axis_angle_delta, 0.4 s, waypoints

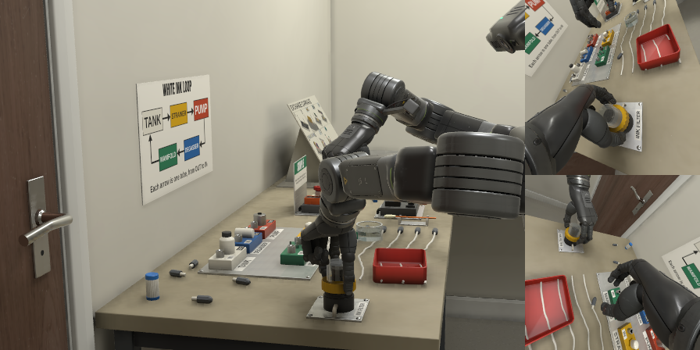R 433 -154 154, 0 0 -100, 76 65 0, 42, tips 15 18 124, 24 75 125, 6 75 125, -10 40 66, -21 39 60. L 448 85 54, -6 -2 -100, -39 92 0, 61, tips 15 -9 125, 24 -85 126, 6 -85 126, -10 -41 66, -21 -39 59. Base. Camera 427 1301 445, 12 -98 -17, -99 -12 -2

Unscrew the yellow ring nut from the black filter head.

right position: 0.0 0.0 0.0; gripper: 4.1; thumb: 0.0 0.0 0.0; index: 0.0 0.0 0.1; middle: 0.0 0.0 0.0; ring: 0.0 0.0 0.0; little: 0.0 0.0 0.0
left position: -0.1 0.1 -0.1; rotation: 0.00 0.01 -1.00 46.8; gripper: 6.1; thumb: 0.1 0.1 0.0; index: 0.0 0.0 0.0; middle: 0.0 0.0 0.0; little: 0.0 0.0 0.0
base: 0.0 0.0 0.0
